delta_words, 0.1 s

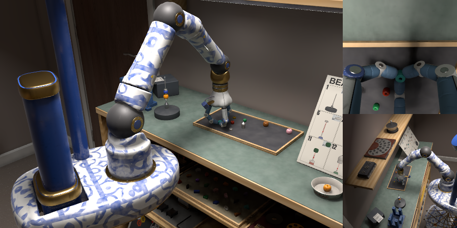R 158 679 1350, 0 100 0, -26 0 97, 10, tips 0 -13 131, 12 6 132, -11 6 131. Base. Camera 694, -2 42 91, 100 5 0

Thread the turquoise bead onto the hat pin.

R left 4 up 33 away 3 close 10t500506496i491495493m509495493
